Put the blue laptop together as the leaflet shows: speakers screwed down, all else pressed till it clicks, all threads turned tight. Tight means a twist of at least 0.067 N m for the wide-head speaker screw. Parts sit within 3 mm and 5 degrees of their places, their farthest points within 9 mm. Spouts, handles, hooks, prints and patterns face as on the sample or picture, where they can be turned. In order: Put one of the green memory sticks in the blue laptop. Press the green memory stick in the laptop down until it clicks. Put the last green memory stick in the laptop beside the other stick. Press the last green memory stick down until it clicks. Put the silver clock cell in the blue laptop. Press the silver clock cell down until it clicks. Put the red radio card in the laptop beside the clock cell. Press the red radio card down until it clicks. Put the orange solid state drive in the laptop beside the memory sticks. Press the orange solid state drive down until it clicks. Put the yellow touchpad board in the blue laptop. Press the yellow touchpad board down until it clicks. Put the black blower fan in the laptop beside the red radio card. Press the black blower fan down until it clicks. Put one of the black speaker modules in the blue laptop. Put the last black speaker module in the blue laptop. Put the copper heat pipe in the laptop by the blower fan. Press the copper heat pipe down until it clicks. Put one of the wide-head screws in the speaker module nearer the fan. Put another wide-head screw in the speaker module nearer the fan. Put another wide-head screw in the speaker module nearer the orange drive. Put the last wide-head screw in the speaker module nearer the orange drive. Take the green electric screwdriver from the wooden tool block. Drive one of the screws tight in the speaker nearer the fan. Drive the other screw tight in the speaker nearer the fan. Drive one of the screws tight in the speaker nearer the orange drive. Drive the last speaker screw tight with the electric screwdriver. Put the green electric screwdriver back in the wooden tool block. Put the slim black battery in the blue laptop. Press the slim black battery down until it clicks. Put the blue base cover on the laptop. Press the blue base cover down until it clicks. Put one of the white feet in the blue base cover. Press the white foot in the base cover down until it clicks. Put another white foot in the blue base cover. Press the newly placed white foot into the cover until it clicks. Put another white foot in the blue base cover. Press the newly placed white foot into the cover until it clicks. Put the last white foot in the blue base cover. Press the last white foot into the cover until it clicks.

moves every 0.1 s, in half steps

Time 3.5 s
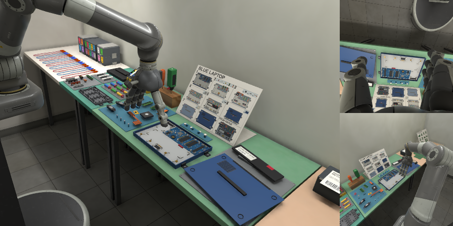C528 R486622476500600500431500572152t500408676i530590678m500590678r470590678e392521467

hold
E510505
E535516
E567531
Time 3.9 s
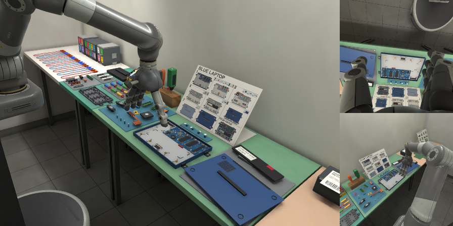C528 R486622476500600500431500572152t500408676i530590678m500590678r470590678e392521467

E590541
E595544
E578536
E548522
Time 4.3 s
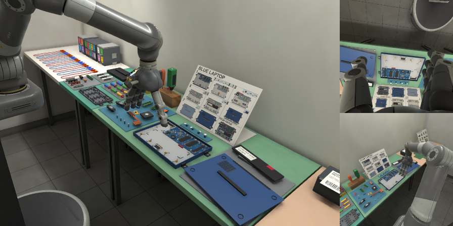C528 R486622476500600500431500572152t500408676i530590678m500590678r470590678e392521467

hold
hold
hold
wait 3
B500500499
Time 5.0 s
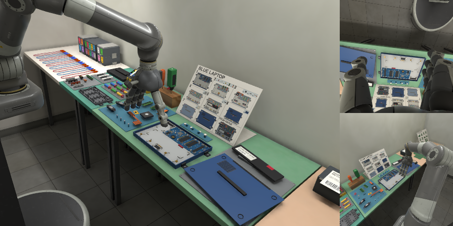C528 R486622476500600500431500572152t500408676i530590678m500590678r470590678e392521467

B500500495
B500500487
B500500478
R500500497 B500500470
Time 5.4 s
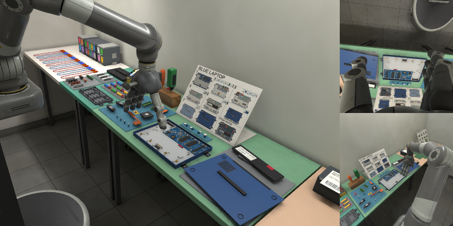C528 R485622471500600500433500574152t500408676i530590678m500590678r470590678e391521465

B500500463
B500500457
R498500499 B500500450
B500500443
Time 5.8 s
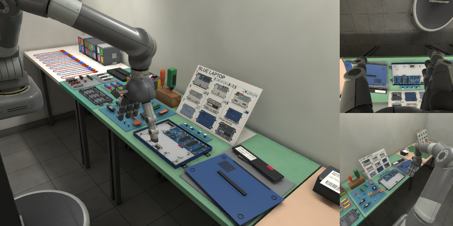C528 R480622450500600500443500582152t500408676i530590678m500590678r470590678e386521457

B500500437
B500500433
B500500429
B500500426
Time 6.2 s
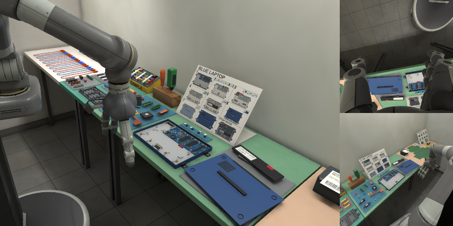C528 R467622421500600500462500592152t500408676i530590678m500590678r470590678e377521446

R498500499 B500500423
B500500420
B500500418
R500498500 B500500418
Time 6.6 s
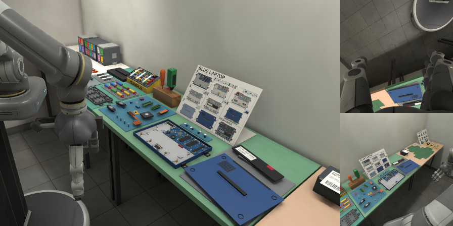C528 R443622390500600500485500599152t500408676i530590678m500590678r470590678e362521436

B500500419
R500500500 B500500420
B500500422
B500500425
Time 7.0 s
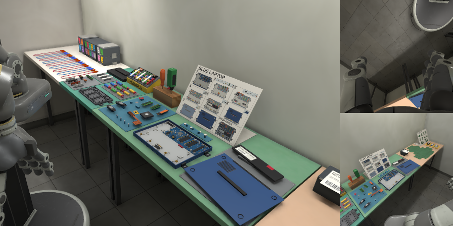C528 R413622365500600500510500600152t500408676i530590678m500590678r470590678e346522430

B500500428
B500500433
B500500438
B500500444
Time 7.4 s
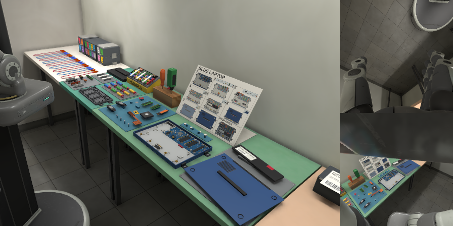C528 R387622352500600500528500596152t500408676i530590678m500590678r470590678e332522428

R503500501 B500500449
B500500456
B500500463
B500500471
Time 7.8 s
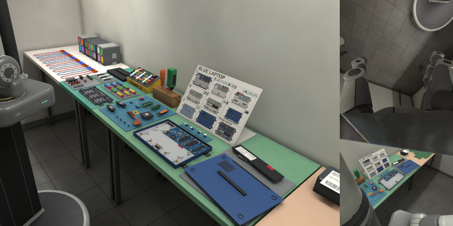C528 R363622345500600500543500590152t500408676i530590678m500590678r470590678e322522429

R503498501 B500500478
B500500486
R503500501
B505500499
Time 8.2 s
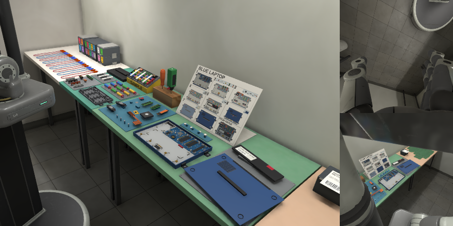C528 R356622343500600500548500588152t500408676i530590678m500590678r470590678e319521429

B513500500
B524500500
B534500500
B543500500
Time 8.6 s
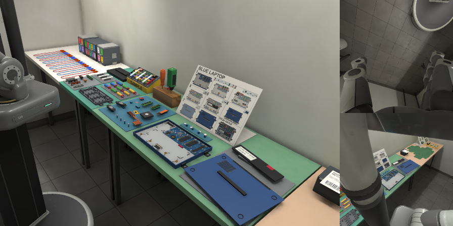C528 R364622339500600500548500588152t500408676i530590678m500590678r470590678e327521425

B550500499
B557500499
B561500499
B565500499
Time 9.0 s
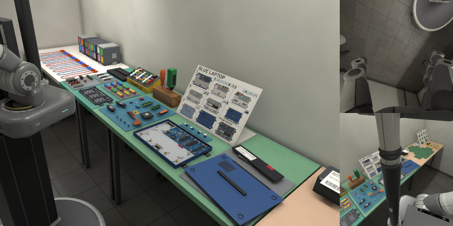C528 R386622327500600500548500588152t500408676i530590678m500590678r470590678e349521413

B566500499
B566500499
B565500499
B562500499
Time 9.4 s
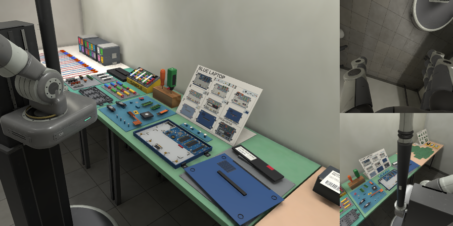C528 R411622313500600500548500588152t500408676i530590678m500590678r470590678e374521399

B557500499
B550500499
B543500499
B534500499
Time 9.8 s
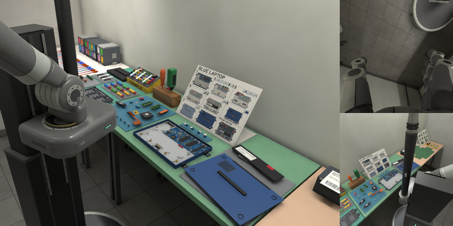C528 R431622302500600500548500588152t500408676i530590678m500590678r470590678e394521388

B524500499
B514500500
hold
B500500506
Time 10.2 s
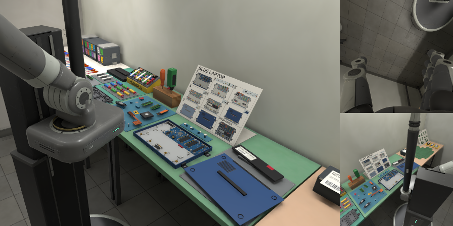C528 R437622298500600500548500587152t500408676i530590678m500590678r470590678e400521384

B499500514
B500500523
R504500500 B500500531
B500500539
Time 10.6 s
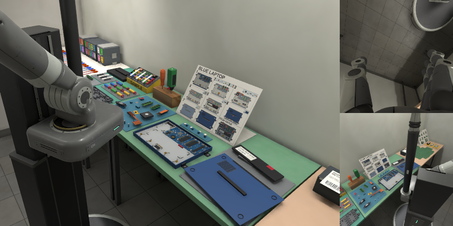C528 R446622300500600500543500590152t500408676i530590678m500590678r470590678e404521384

R501498502 B500500547
B500500553
R503500501 B500500559
B500500565
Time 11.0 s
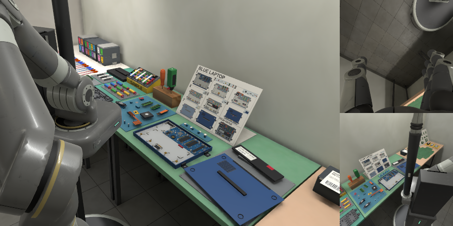C528 R471622308500600500528500596152t500408676i530590678m500590678r470590678e416521384

B500500570
B500500574
B500500576
B500500578
